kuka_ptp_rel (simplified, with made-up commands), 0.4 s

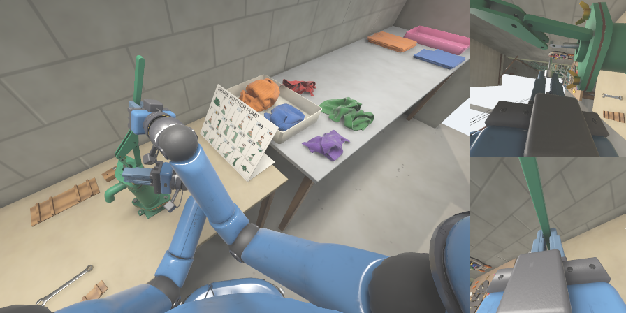R joints -44 33 118 -8 -70 31, 559 203 471, 80 58 -15, 47 -76 -44, 13. L joints -26 7 108 -110 -103 -38, 447 262 322, 9 97 21, -12 22 -97, 14. Torso joints 585. Base. Camera 107 -9 786, 63 -7 -78, -11 -99 0

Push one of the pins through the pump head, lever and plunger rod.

R: PTP_REL {A1 0.13, A2 -1.02, A3 -0.10, A4 0.07, A5 1.19, A6 -0.25}
R: GRIP(0.0)
L: PTP_REL {A1 -0.01, A2 0.04, A3 -0.07, A4 -0.01, A5 -0.01, A6 0.01}
L: GRIP(9.5)
